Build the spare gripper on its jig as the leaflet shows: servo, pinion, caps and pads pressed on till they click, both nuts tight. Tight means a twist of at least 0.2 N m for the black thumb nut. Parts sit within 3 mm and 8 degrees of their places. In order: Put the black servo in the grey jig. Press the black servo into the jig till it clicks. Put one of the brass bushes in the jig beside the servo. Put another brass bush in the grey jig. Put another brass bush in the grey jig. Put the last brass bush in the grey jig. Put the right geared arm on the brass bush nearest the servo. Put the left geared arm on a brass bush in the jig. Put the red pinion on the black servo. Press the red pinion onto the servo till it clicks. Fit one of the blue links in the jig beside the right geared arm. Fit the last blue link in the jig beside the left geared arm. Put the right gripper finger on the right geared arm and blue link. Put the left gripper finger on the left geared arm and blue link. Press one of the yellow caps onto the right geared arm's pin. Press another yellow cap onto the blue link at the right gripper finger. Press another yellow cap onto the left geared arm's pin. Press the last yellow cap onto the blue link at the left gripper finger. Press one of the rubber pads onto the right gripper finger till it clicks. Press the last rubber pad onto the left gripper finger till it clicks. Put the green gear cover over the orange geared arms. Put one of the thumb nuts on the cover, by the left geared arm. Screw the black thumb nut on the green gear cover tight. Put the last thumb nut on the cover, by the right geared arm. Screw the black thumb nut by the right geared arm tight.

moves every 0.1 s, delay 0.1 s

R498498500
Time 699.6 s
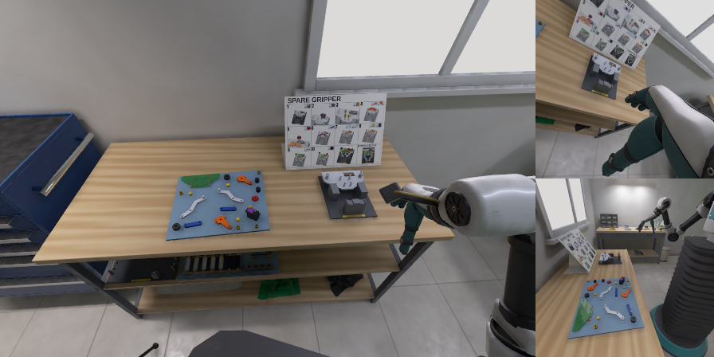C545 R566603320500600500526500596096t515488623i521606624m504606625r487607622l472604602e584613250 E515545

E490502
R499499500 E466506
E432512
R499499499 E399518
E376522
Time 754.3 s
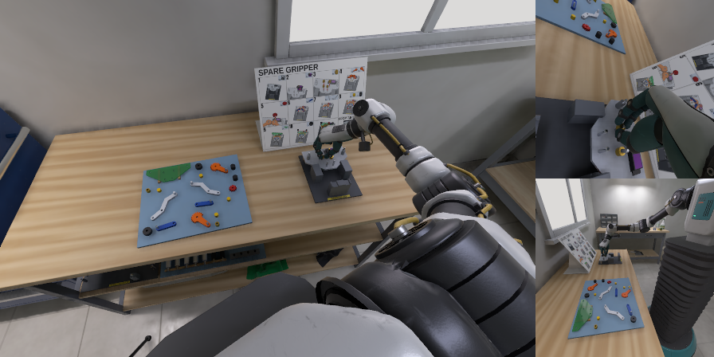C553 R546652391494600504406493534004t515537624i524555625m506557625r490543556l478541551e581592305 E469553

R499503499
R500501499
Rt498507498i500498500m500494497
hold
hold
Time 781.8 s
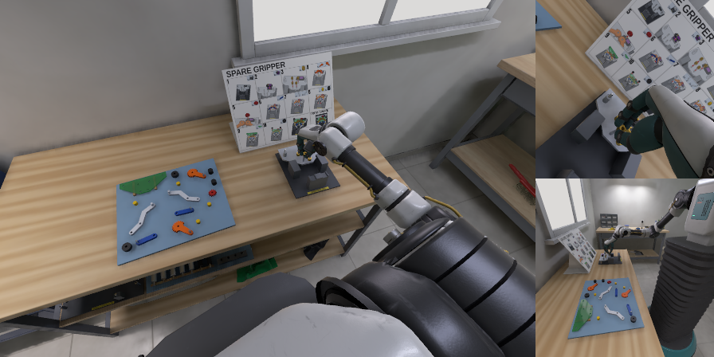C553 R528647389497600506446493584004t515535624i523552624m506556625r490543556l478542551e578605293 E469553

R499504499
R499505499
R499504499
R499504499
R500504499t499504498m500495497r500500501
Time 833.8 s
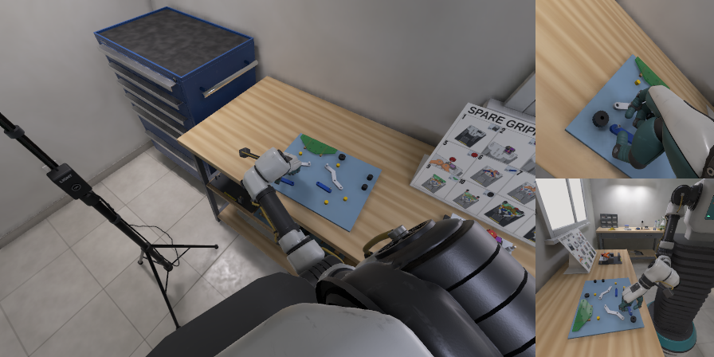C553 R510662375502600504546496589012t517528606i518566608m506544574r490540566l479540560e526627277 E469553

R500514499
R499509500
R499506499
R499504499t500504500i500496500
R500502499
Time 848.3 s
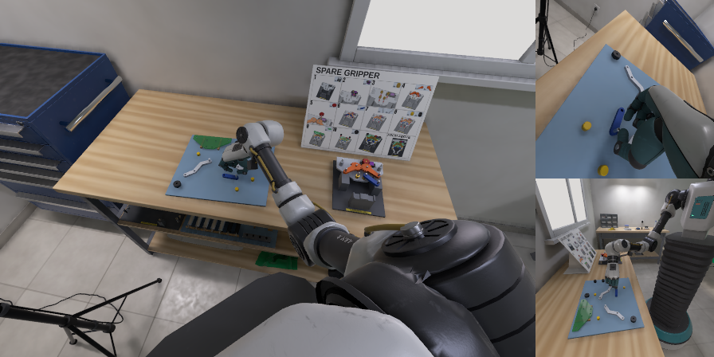C553 R468660377496600501403496523005t517532606i518562608m506543574r490540566l479539559e521617299 E469553

hold
R500499500
hold
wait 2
R500504499
R501510498
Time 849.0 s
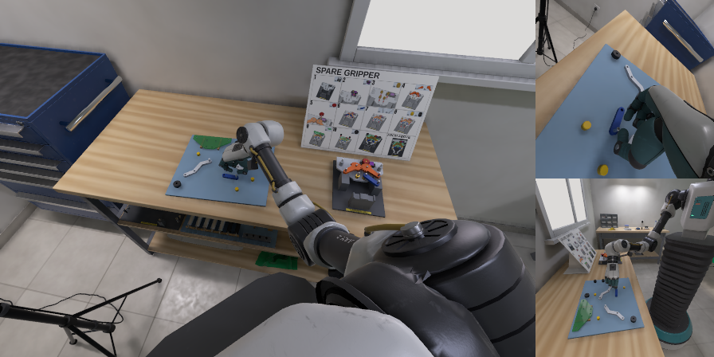C553 R468660377496600501403496522005t517532606i518562608m506543574r490540566l479539559e521617300 E469553

R501512498
R500510498
R499506499
R499503499t500505500i500495500
R500501499
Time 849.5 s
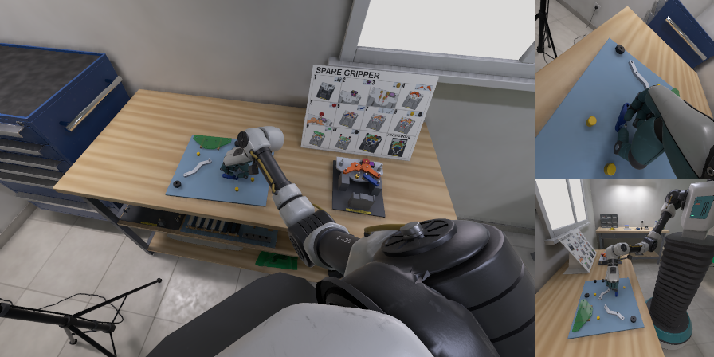C553 R469665377496600501403496522005t517532606i518562608m506543574r490540566l479539559e521618299 E469553

R500501499i501495500
Ri501495500
Rt500501500i501495500
Rt500497500i500499500
Rt501500499i500498498m500500499r500500499
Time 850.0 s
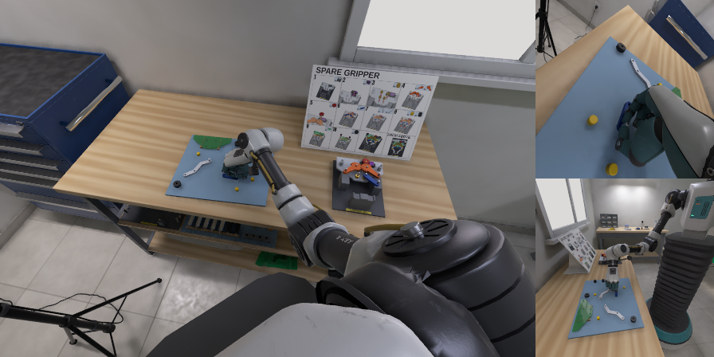C553 R469666377496600501403496522000t517536607i519554609m506543574r490540566l479539559e521618299 E469553

Rt501503497i501497497m500500497r500500497l500500498
R500497498i501496497l501500497
R500494498t500505498i501495498m500500497r500500497
R500490499t500504499m500500497r500500497l501501497
R499487499m500500497r500500497
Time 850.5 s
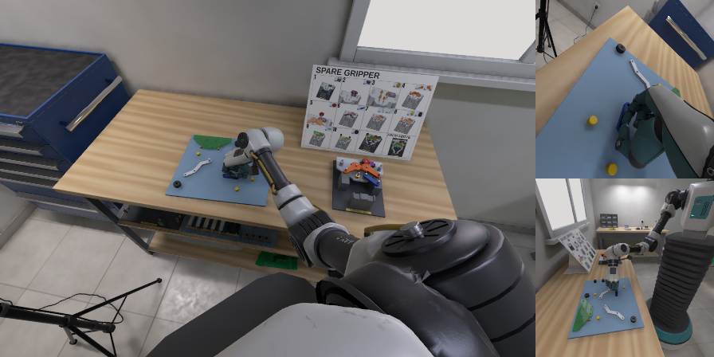C553 R469665377496600501403495522000t518537605i520553607m506544571r490540562l479539557e521618299 E469553

R499486499i500495498m500500497r500500497l500500498
R500489499t501505498m500500497r500500497l500500498
Rm500500497l500500498
hold
Ri501495497m500500497r499501498l500501498
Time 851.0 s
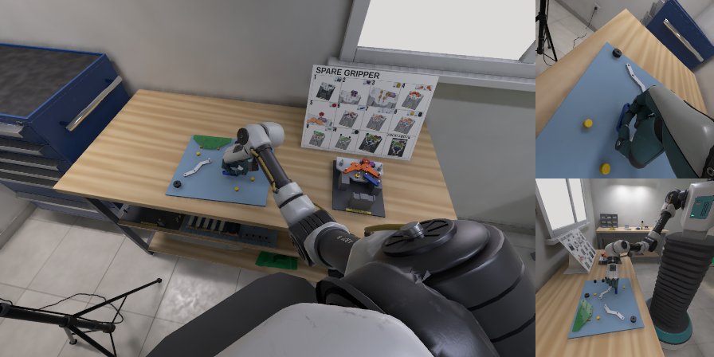C553 R469661377496600501403496522000t518536606i519553608m507544566r491540558l479540553e522618300 E469553

hold
R506496498500505500500
R517493496500513500500m500501499r500502499l500501499
R532490494501523500500
R544487493501531500500
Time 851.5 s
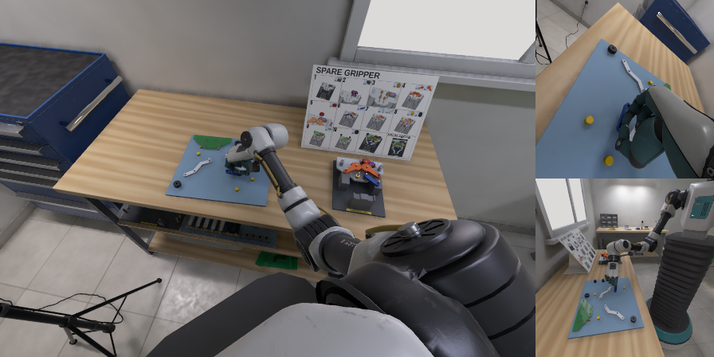C553 R474660376496600501406496534000t518536606i519553608m507544563r490542556l478541551e525619297 E469553

R549485493501535501500
R550484493501537501500
R549485493501537500500
R549486493501537500500
R551487493501537500500
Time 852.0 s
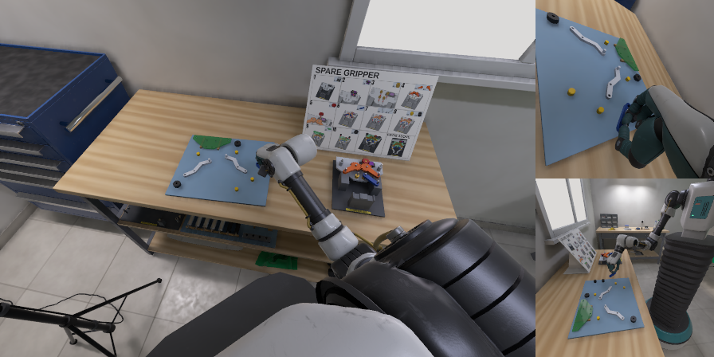C553 R498653374497600506443493582000t518536606i519553608m507545563r490542556l478542551e544625283 E469553

R551488493501537500500
R550489493500537499500
R550490493500538499500
R550490494500538498500
R550492494500537498500
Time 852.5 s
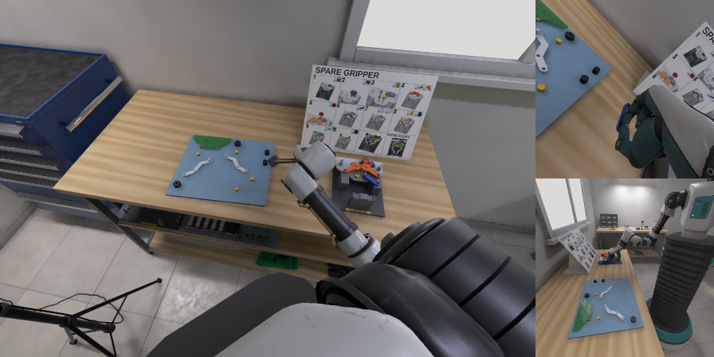C553 R526647370501600508510492599000t518536606i519553608m507545563r490542556l478542551e562622274 E469553

R551492494501538498500
R551493494501538498500
R551494494500538498500
R550497494499537498500
R547501495499535498500
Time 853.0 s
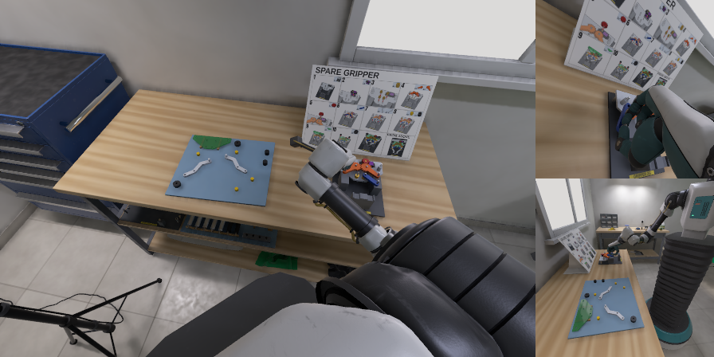C553 R549644367506600507563491577000t518536606i519553608m507545563r490542556l478542551e571616277 E469553

R539504496499529498500
R527507497499520499500
R512510498500510499500
R503509499
hold
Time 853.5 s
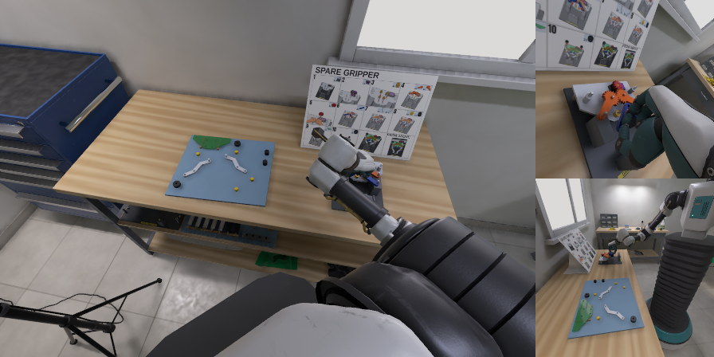C553 R564649365510599504586490549000t518536606i519553608m507545563r490542556l478542551e576612280 E469553

hold
R499499499
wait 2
R498500500499500500500
R497502500
R497503500
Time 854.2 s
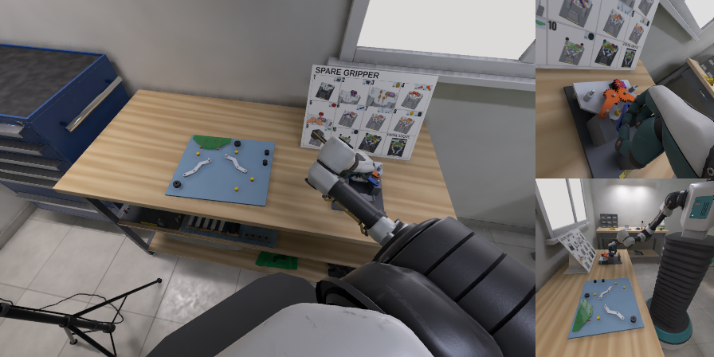C553 R563649365510599503586490550000t518536606i519553608m507545563r490542556l478542551e575613280 E469553

R499503500
R499503500
R499503499
R499503499
R500503500
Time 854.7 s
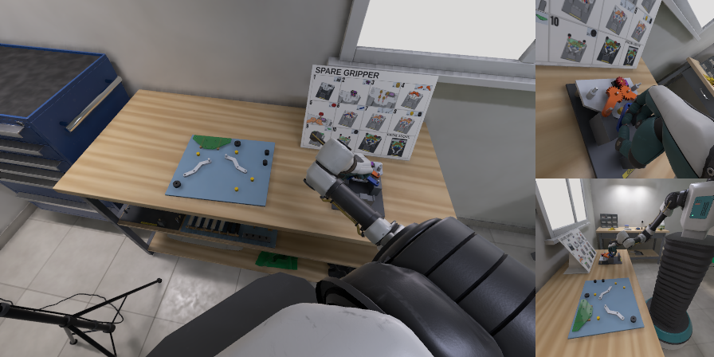C553 R563651365510599503586490549000t518536606i519553608m507545563r490542556l478542551e574614280 E469553

R500502500
R500501500
R499502500
R499503500
hold
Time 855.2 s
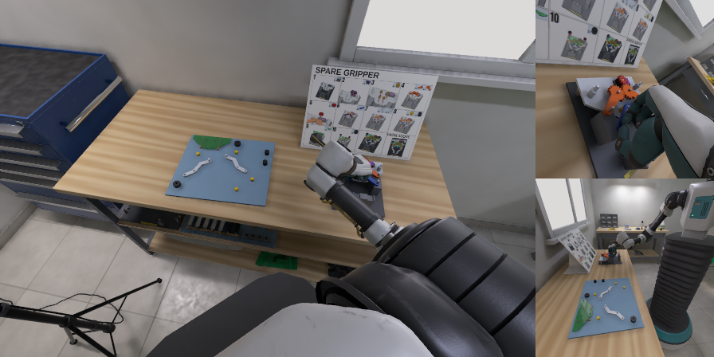C553 R563653365510599503586490549000t518536606i519553608m507545563r490542556l478542551e573615279 E469553

hold
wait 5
R499499501t500502499i501497498
R499500501t499500500i500499500
Rt500498500i500502500
R499497499t500496500i499505500
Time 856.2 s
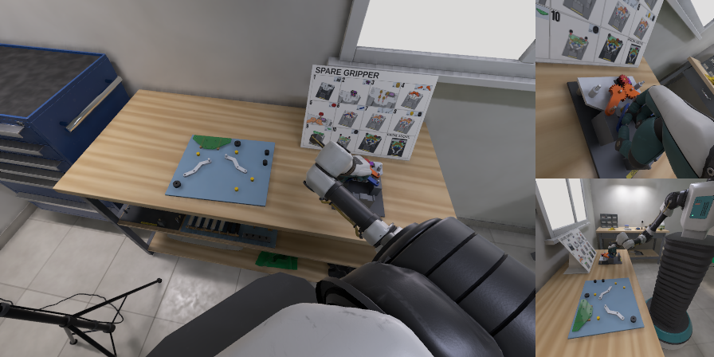C553 R563654366510599503586490550000t517535606i519553608m507545563r490542556l478542551e572615279 E469553

R499485499
R499475499t500498500i499505500m500500501r500500501l500500501
R499478500t500501500m500499505r500500503l500498504
Rm500498507r500499504l500499503
Rm500499507r500498507l501498505
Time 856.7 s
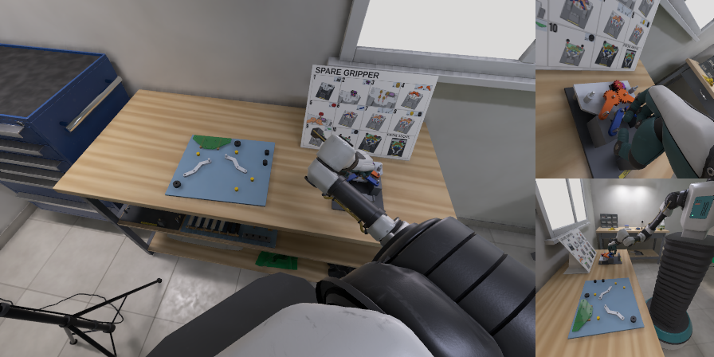C553 R563647366510599503586490550004t517533606i518559608m507544564r490542557l478541552e576612281 E469553

Rm500500506r500500504l501500503
Rm500501504r500500503l500500503
R492498501500499500500t500495501i499505500m500500502r500500502l500500502
R479497504500497501500m500500502
R463498508500495501500r500500502
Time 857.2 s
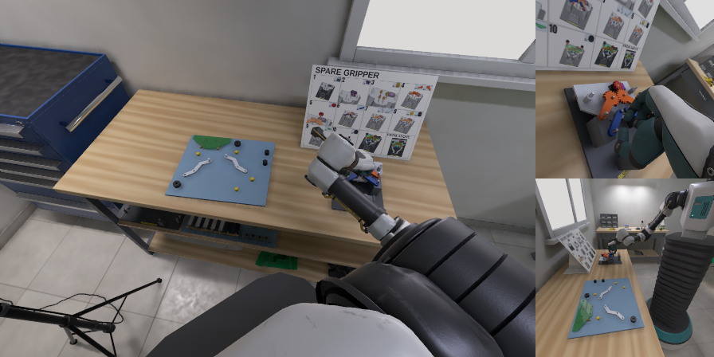C553 R563647366510599503586490550005t517533606i518561608m507543573r490541564l478540558e575613281 E469553

R451500511500494501500t500498500r500500502l501500501
R445503512500493500500
R443504512500492501500
R443505512500491501500
R444505512500492501500
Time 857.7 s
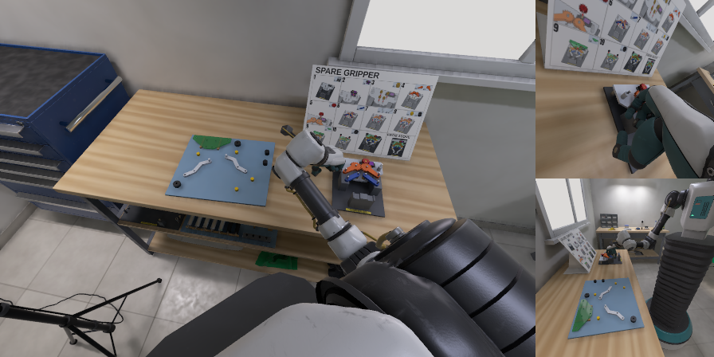C553 R540648371508600503580492559011t517528607i517565608m507543574r490541566l479540559e546624283 E469553

R445506512500492501500
R444507512500492501500
R444508512500492501500
R444509512500492501500
R445510512500492502500
